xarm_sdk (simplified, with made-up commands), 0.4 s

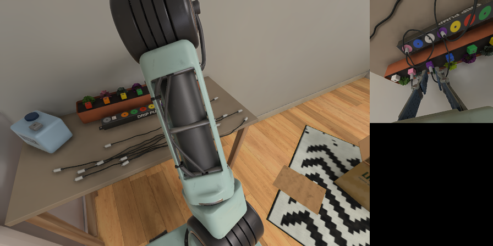R 678 -147 932, 58 -6 -81, 13 99 2, 24. Base. Camera -7 100 1348, 63 -30 -71, -43 -90 0
arm.set_servo_cartesian([678.0, -147.0, 931.8, 178.4, 35.9, 171.6])
arm.set_gripper_position(147)
base.move(0.0, 0.0, 0.0)

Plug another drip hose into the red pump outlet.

arm.set_servo_cartesian([636.9, -114.3, 966.2, 169.3, 22.9, 157.9])
base.move(0.1, 0.0, 0.0)
